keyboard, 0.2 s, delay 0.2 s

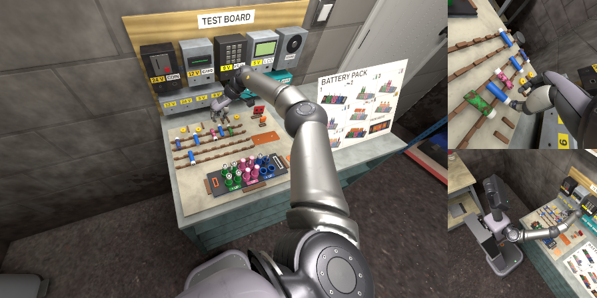R -19 469 524, -2 100 8, -95 0 -31, 11, tips 13 23 105, 13 57 105, 6 37 62, -8 34 55. Base. Head -25 52. Camera 1386, 0 79 61, 100 0 0

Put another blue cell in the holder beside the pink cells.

> a1 f15 e1
